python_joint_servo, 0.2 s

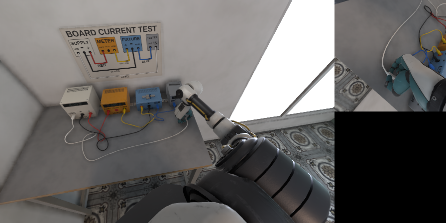R joints 9 42 88 55 -93 -72, 373 -471 17, -12 -37 -92, 29 88 -39, 0, tips 19 35 106, 20 52 108, 7 45 62, -10 43 56, -22 42 51. Torso joints 435. Base. Head -40 49. Camera 52 -56 685, 50 -42 -75, -64 -77 0
arm.servo_j([0.155, 0.735, 1.528, 0.967, -1.618, -1.262])
arm.gripper.move(0.000)
arm.move_thumb(0.019, 0.035, 0.106)
arm.move_index(0.020, 0.052, 0.108)
arm.move_middle(0.007, 0.045, 0.062)
arm.move_ring(-0.010, 0.043, 0.056)
arm.move_little(-0.022, 0.042, 0.051)
torso.move(0.435)
base.move(0.000, 0.000, 0.000)
head.move(-0.699, 0.848)

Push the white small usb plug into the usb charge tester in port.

arm.servo_j([0.152, 0.729, 1.510, 0.961, -1.605, -1.277])
arm.move_thumb(0.020, 0.044, 0.103)
arm.move_index(0.021, 0.043, 0.101)
arm.move_middle(0.007, 0.044, 0.063)
arm.move_little(-0.021, 0.041, 0.051)
